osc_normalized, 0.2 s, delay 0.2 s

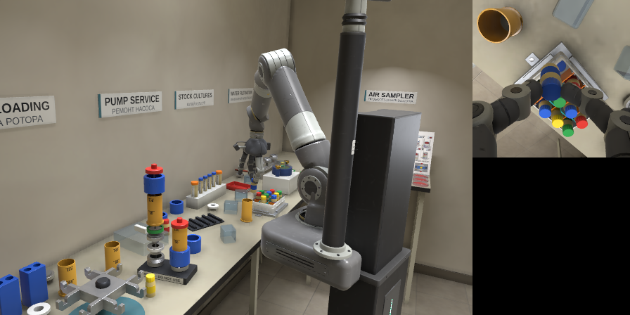R 546 -282 167, 3 -1 -100, 88 -47 3, 19, tips 0 -22 176, 30 95 176, 0 20 178, -30 94 176. Base. Camera -425 909 595, 66 -72 -22, -74 -68 3

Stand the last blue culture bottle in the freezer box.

[0.005, -0.021, -0.055, 0.000, 0.000, 0.000, 0.95, 0.000, 0.000, 0.000, 0.000, 0.000, 0.000, 0.000, 0.000, 0.000, 0.000, 0.000, 0.000, 0.000, 0.000, 0.000]
